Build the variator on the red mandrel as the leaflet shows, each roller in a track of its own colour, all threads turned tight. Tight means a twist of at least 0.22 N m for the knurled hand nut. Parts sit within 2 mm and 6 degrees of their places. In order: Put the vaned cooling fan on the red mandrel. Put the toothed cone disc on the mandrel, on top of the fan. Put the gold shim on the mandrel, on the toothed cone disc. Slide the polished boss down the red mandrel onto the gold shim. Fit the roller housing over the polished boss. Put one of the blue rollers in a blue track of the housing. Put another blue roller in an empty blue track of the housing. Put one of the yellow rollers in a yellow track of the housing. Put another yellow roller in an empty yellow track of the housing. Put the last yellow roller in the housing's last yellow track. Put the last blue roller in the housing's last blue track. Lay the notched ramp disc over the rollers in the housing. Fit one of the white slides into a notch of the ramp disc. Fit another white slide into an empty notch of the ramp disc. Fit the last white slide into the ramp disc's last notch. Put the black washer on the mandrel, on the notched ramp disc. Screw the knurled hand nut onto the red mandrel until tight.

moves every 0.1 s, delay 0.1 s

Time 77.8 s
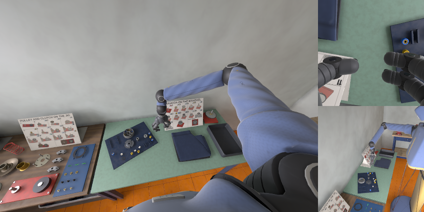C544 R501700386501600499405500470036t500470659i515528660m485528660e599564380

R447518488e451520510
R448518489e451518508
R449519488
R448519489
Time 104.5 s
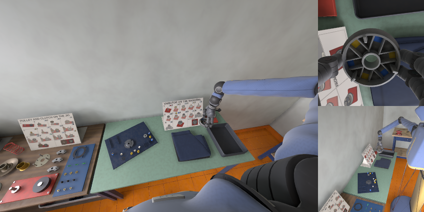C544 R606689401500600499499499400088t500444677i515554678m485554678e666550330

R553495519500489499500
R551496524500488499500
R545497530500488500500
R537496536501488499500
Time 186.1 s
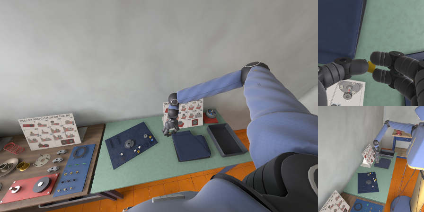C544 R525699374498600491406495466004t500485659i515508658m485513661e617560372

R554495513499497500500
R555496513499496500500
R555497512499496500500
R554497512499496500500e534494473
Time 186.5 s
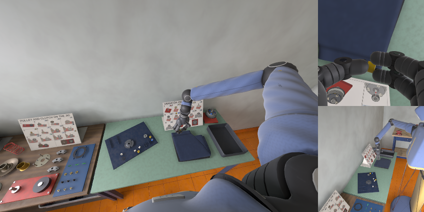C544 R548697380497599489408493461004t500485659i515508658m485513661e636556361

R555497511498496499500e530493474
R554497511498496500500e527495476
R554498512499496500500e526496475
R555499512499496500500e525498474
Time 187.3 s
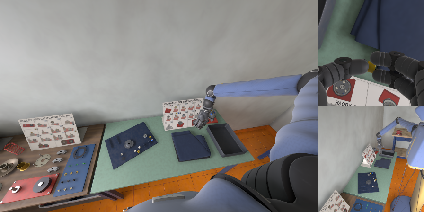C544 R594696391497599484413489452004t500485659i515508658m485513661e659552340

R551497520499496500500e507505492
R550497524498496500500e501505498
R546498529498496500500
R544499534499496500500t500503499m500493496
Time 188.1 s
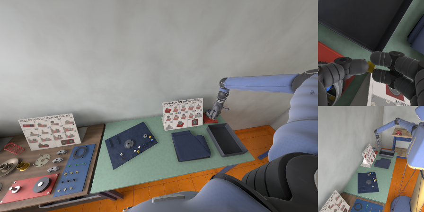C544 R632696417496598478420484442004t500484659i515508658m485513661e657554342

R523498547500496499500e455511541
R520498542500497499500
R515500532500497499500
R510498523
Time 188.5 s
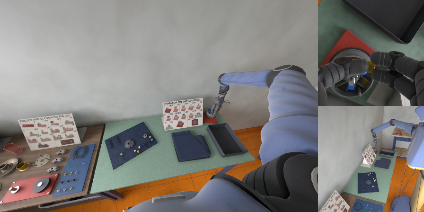C544 R642696436496597477423482439004t500484659i515508658m485513661e641557357

R505499511
hold
hold
R498498498
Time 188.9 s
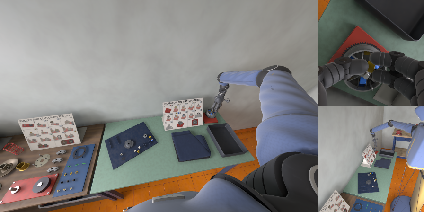C544 R644697440497597477424483438004t500484659i515508658m485513661e633560362

hold
hold
R499506498500499500500
R500513497500498501500
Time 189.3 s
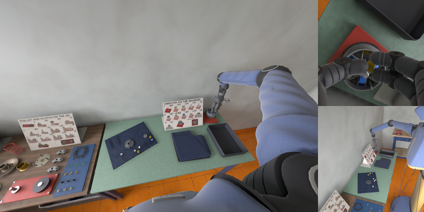C544 R644697441497597477424483437004t500484659i515508658m485513661e633560362

R500516496
R500514496500499500500
R499511497
R498508497
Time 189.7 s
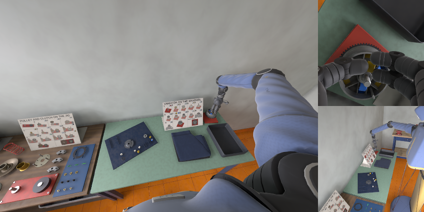C544 R644704440497597476425482436004t500484659i515508658m485513661e631564363

R499504498
R499501498
R500500498
R501499499
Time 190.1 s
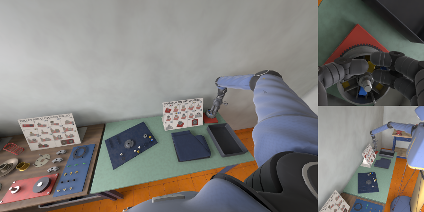C544 R644706440497597477426482436004t500484659i515508658m485513661e630566364

R501499499501500499500
R500499498502500498500
R499499496504500494500
R498499496506500491500e513501492
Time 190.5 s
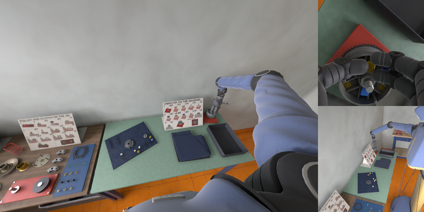C544 R645707441499598479425485435004t500484659i515508658m485513661e631566363

R498499497506500491500e511504492
R498499497504500494500
R498499498
R498499499
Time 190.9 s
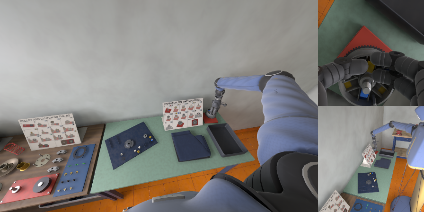C544 R644707440509598485424497435004t500484659i515508658m485513660e637565359

hold
hold
hold
Rt500503498m500496498
Rt500501499m500499499
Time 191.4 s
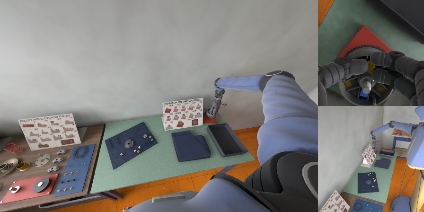C544 R644707441509598485424497435004t500484660i515508658m485512660e638565358

Rt500499500i500501500m500501500
Rt500498500i500503500m500502500
Rt500496500i500504500m500504500
Ri500505500m500505501
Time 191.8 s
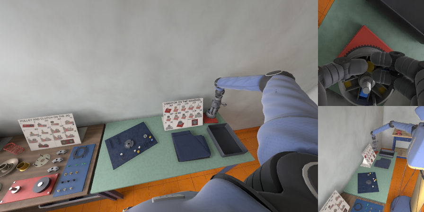C544 R644708440509598485424497435005t500483659i515509658m485512659e638565358

Ri500503500m500505501
Rm500505501
R499498498m500505502
R499493498
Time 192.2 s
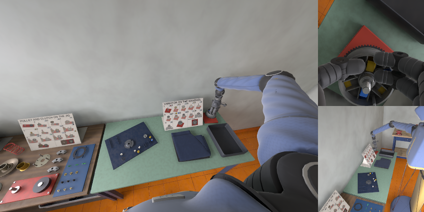C544 R644708440509598485424497435012t500480659i515513658m485516659e638565358

R499488499
R499480499i500503501m500500501
R499475498t500501500i500504501m500498500
R500476498
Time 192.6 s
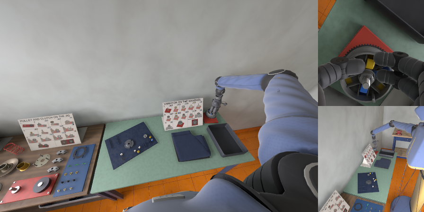C544 R644704440509598485424497435014t500480659i515513659m485520661e639562357

R499481498t500501499
R499489498
Ri500501501
hold
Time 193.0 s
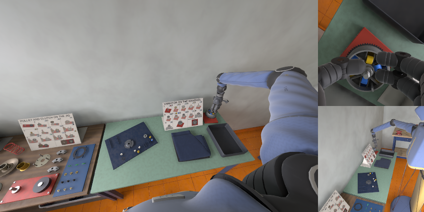C544 R644696440509599486424498435014t500481659i515517659m485518661e642558356

hold
hold
hold
R500497498
R500497498
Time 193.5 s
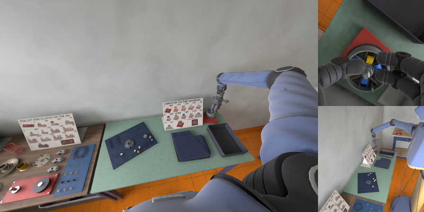C544 R644696440509598485424497435014t500481658i515517660m485518661e641558356

hold
hold
R496492492t500494500i500506500m500506500
R492488483
R485488470501500500500e521492481
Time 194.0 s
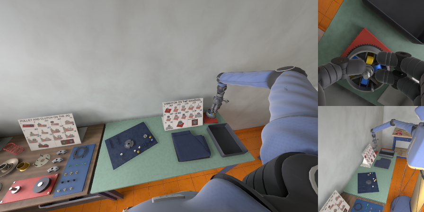C544 R644696439509598485424497435016t500480658i515518660m485518661e643558355

R479493458501499501500e526492476
R476495451
R474496450500499501500i500501500
R470496451500499501500
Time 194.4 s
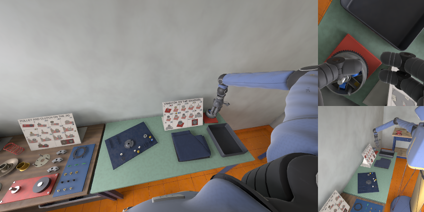C544 R636692425510599487425499434026t500475658i515523660m485523661e655553344

R467497453500499502500
R462497458500499502500
R458498462500499502500e506499492
R454498467500499502500
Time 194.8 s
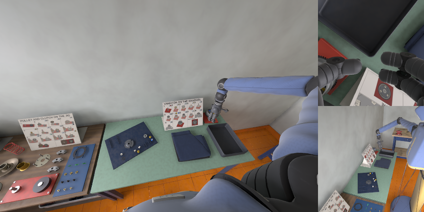C544 R623691406509599489426499433027t500475658i515524660m485524661e664553333

R450499471500499502500
R447500476500499501500
R446500480500499501500e486502518
R446499484501499502500e484500520
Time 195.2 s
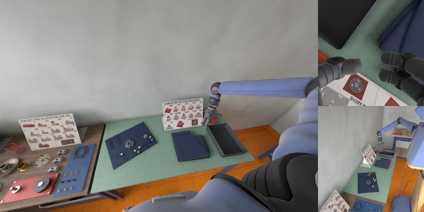C544 R603692394508599490427499432027t500475658i515524660m485524661e663554335

R445499486501499502500
R446500486
R445500486500499501500
R444500486501498501500e475503526
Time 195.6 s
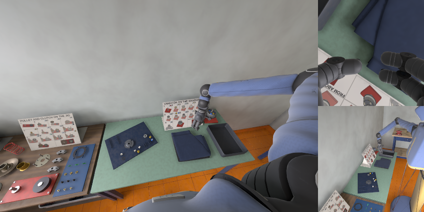C544 R581692388506599491428499431027t500475658i515524660m485524661e655554344

R444500486
R444499486501499502500
R445499486
R445500486501499502500e466505526
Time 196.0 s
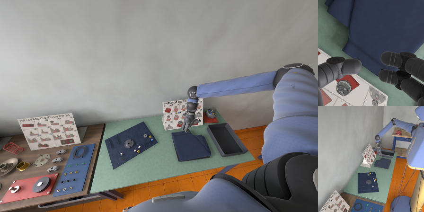C544 R559692382506600493429499429027t500475658i515524660m485524661e643555356

R444501486
R445502485501499501500
R445504484501499501500
R445505484501498501500e459512523
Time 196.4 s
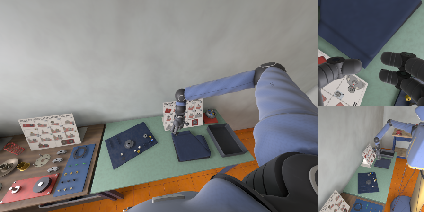C544 R536693376505600494430499428027t500475658i515524660m485524661e627559367

R448508483501498501500e458512521
R447510482e456514520
R448512482501499502500e455516517
R449515481e455517515
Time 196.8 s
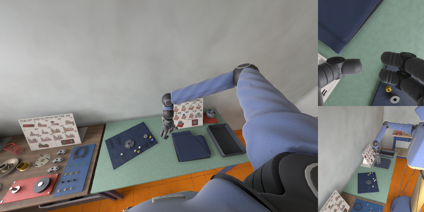C544 R514697370504600495432499427027t500475658i515524660m485524661e607564377

R450516480502499501500e454520513
R451519479502499501500e453521511
R452521479
R452521479501499501500
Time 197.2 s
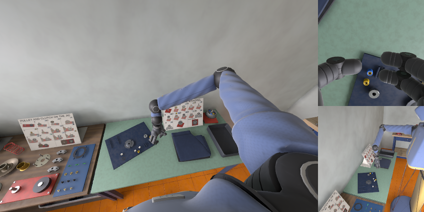C544 R494704362503600497433500426027t500475658i515524660m485524661e586571383

R452521478501498502500
R454521479e456522501
R454522478502499501500
R456521479502499501500
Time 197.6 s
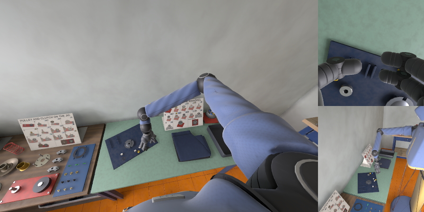C544 R475714353501600498434499425027t500475658i515524660m485524661e566581385

R459519481
R468514485
R477510489501499501500
R489504495
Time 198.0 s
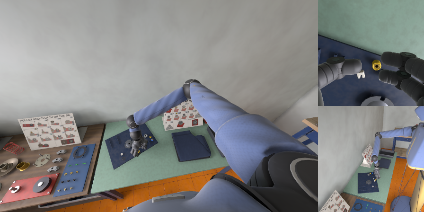C544 R458722346501600499435500424027t500475658i515524660m485524661e548590383

R497500497
hold
hold
hold
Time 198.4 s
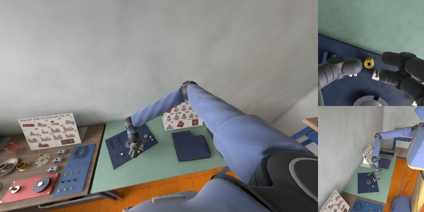C544 R456723345500600500435500424027t500475658i515524660m485524661e546592382

hold
R499500499
R499500500
R500500500
hold
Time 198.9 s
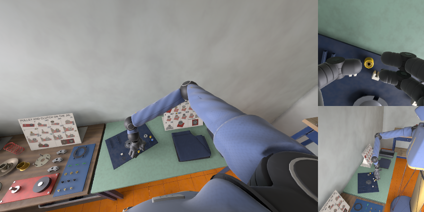C544 R455724345500600500435500424027t500475658i515524660m485524661e546592382

hold
hold
R500508499e500503499
R500518499e499509497
R500521499
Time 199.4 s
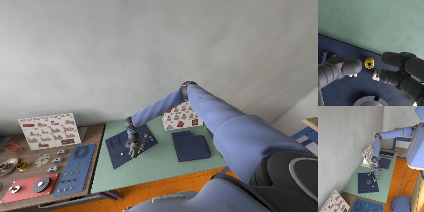C544 R456725345500600500435500424027t500475658i515524660m485524661e545592382

R499516499
R499509499
R500503498
hold
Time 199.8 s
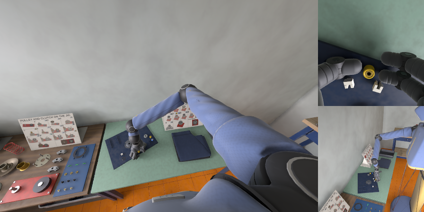C544 R455732345500600500435500424026t500475658i515524660m485523659e545596381

hold
Rt500505501i500495500m500496501
hold
Ri500495500
Rt500504500i500495500m500495500
